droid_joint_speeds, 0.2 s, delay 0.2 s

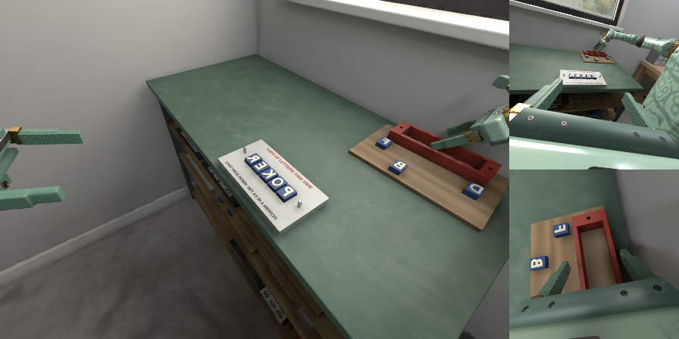R joints 91 60 -82 47 -82 77 -82, 635 -517 71, 49 38 -78, 62 -79 0, 92. L joints 1 60 28 122 -71 79 -75, 399 274 214, 29 -93 -21, -95 -30 -2, 110. Torso joints 275. Base. Camera 173 -1 431, 69 0 -72, -1 -100 0

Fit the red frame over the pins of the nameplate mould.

[-0.13, -0.06, 0.03, -0.08, 0.08, -0.09, -0.07, 0.16, 0.00, 0.00, 0.00, -0.01, 0.00, 0.01, -0.01, 0.00, 0.000, 0.000, 0.000, 0.00]
